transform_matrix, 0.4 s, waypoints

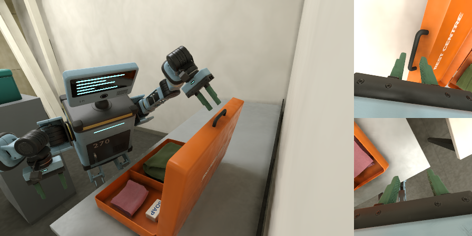R 394 -309 205, 0 0 -100, 1 -100 0, 59. L 710 232 472, 60 22 -77, -73 -25 -64, 31. Base. Camera 1099 -240 678, -73 56 -39, 63 77 -7
right matrix: 1.000 0.012 -0.003 0.394 0.012 -1.000 0.003 -0.309 -0.003 -0.003 -1.000 0.205; gripper: 0.059
left matrix: 0.329 -0.727 0.602 0.710 -0.944 -0.247 0.217 0.232 -0.009 -0.640 -0.768 0.472; gripper: 0.031
base: 0.000 0.000 0.000

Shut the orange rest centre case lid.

left matrix: 0.329 -0.723 0.608 0.735 -0.944 -0.247 0.217 0.246 -0.007 -0.645 -0.764 0.435; gripper: 0.029
